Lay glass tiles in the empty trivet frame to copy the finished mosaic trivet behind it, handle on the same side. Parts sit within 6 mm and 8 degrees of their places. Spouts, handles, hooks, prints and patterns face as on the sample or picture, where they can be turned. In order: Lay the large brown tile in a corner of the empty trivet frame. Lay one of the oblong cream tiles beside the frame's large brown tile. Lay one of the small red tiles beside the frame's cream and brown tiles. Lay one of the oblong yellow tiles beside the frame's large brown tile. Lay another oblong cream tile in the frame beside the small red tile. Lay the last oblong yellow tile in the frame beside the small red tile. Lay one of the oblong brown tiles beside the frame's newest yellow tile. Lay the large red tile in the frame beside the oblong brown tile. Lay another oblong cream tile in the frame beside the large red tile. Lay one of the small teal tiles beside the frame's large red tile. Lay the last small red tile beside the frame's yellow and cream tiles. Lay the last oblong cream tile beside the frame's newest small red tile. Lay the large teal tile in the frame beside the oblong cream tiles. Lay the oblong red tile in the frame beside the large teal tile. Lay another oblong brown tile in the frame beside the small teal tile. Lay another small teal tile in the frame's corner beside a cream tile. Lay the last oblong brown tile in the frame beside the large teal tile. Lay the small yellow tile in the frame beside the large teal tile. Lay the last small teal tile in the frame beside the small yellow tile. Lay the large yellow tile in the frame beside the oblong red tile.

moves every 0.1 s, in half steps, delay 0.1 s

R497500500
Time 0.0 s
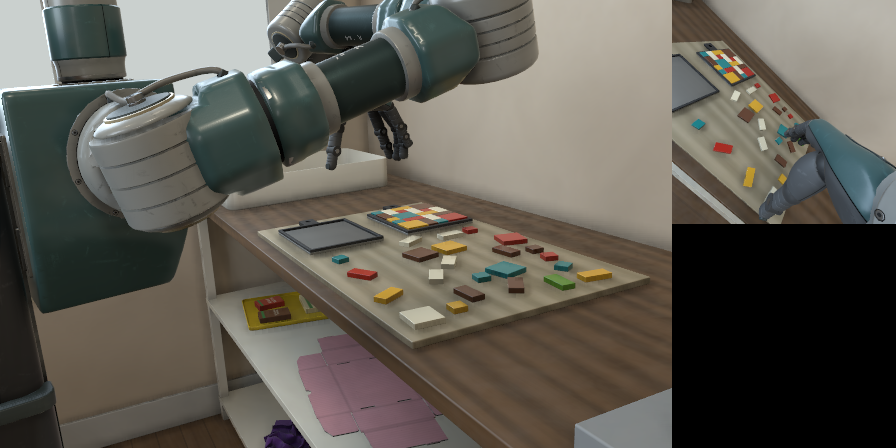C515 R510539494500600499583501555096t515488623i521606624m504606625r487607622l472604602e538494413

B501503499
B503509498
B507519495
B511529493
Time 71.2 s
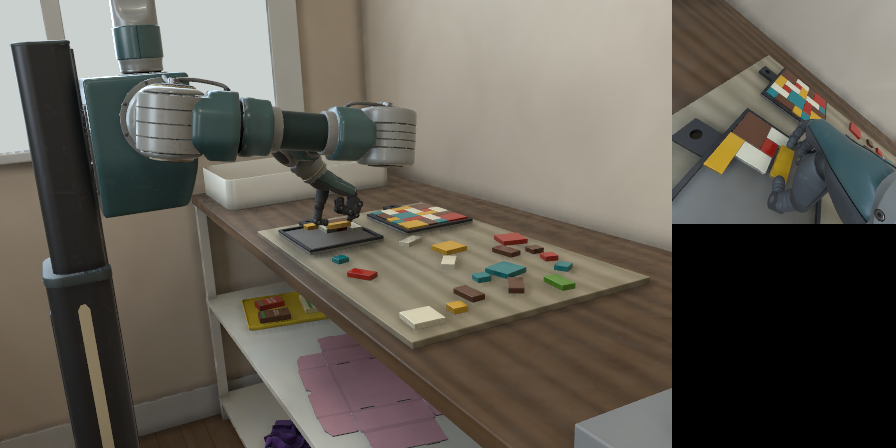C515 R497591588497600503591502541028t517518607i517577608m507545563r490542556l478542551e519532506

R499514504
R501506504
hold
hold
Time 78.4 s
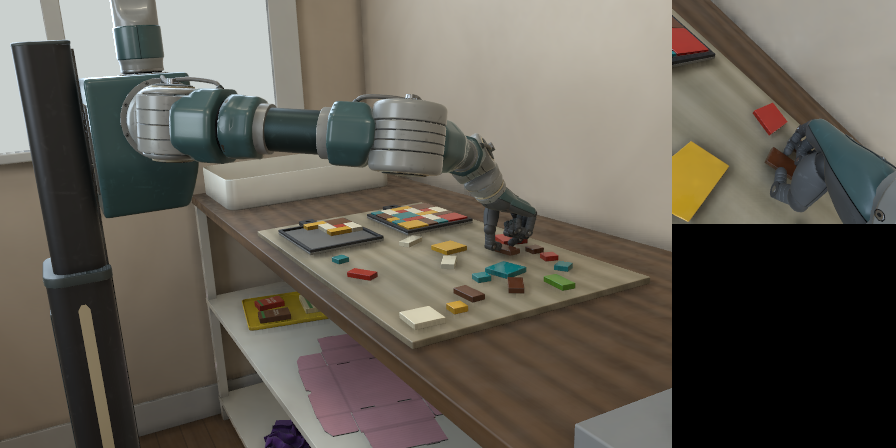C515 R577596538500600500586501552010t518528607i518564608m506544564r490541557l479540552e522526453

R432464542500464500500e502478501
R414472553500452500500t500508496i502492496r499501499l500501499
R403480562500444500500
R400482565500442500500
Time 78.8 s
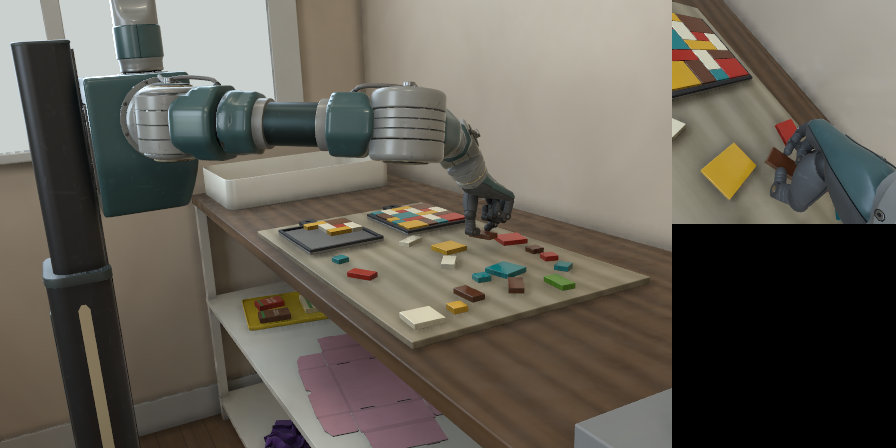C515 R565590546499600499571501570011t518528607i518564608m506545563r490542557l478541551e522522452

R397488566500440500500
R395492565500440500500e509494532
R395496565502440501500
R397496566502442501500
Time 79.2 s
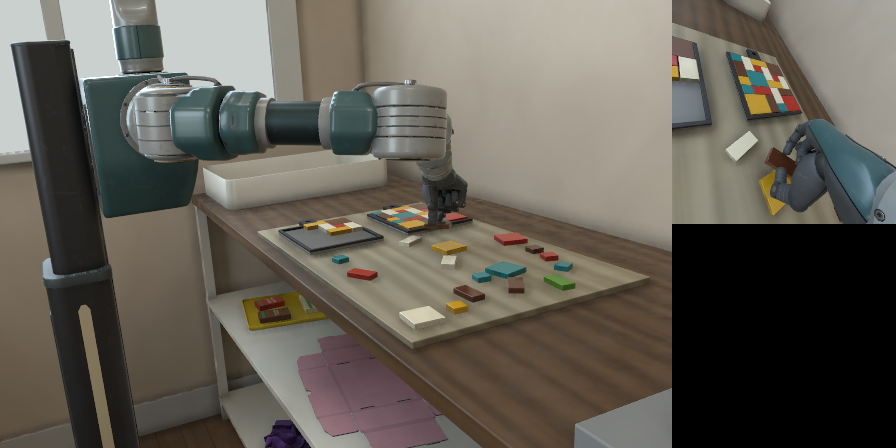C515 R545587559500600499537501593011t518529607i518564608m506545563r490542556l478542551e523522457

R395498565500442500500
R397500566500440500500
R400504563500442500500e505514569
R408506559502446501500e502516572
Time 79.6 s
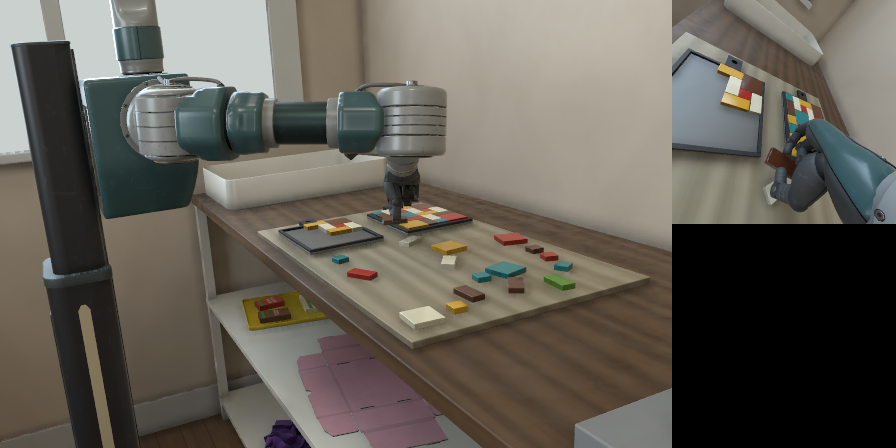C515 R525587572500600499496501600011t518529607i518564608m506545563r490542556l478542551e525523468

R419510550500454500500
R435512540500464500500
R456512526500476500500
R474510517502486501500
